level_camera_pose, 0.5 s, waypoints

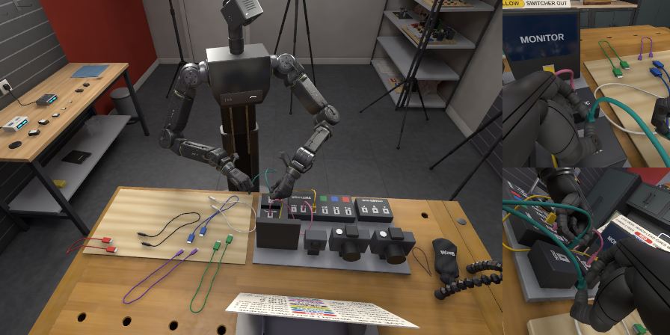R -35 859 784, 41 86 -29, 57 -50 -66, 3, tips 15 27 90, 15 48 92, 5 38 52, -9 36 47, -18 35 43. L 47 843 745, -67 74 6, 9 0 100, 3, tips 15 -27 90, 15 -48 92, 5 -37 53, -9 -36 47, -19 -36 43. Base. Camera 925, -2 68 74, 100 4 0
R491715446541586471557450434003t500500500i500500500m500500500r500500500l500500500 L512711436433574506509500600003t500500500i500500500m500500500r500500500l500500500 B500500500

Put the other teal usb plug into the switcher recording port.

R491715446541586471557451434000t500505498i501495497m500499501 L512713435425567502504502600000t501494497i501505497
